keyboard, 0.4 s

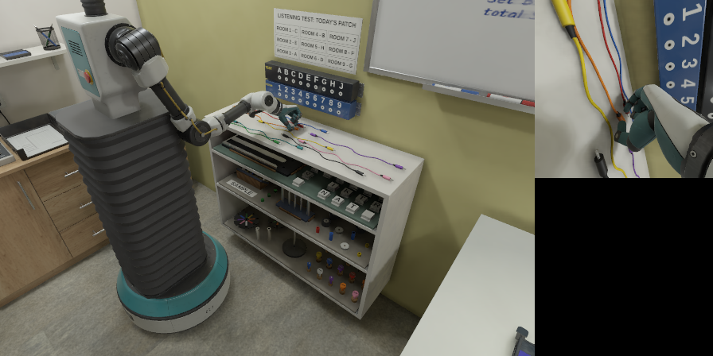R 107 681 1325, 55 81 -18, 40 -7 92, 9, tips 17 30 107, 18 64 108, 6 43 74, -10 40 66, -21 39 60. Base. Camera 1549, -2 58 81, 100 3 0

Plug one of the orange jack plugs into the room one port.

> f9 x1
